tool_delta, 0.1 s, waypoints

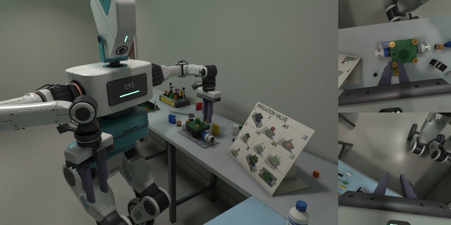R -215 469 572, 0 100 0, 51 0 86, 39. L 192 508 1184, 0 100 0, -57 -1 82, 19. Base. Camera 616, -1 36 93, 100 2 0

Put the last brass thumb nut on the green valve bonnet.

R500499500500500501500 L501501512500500498495 B500500500
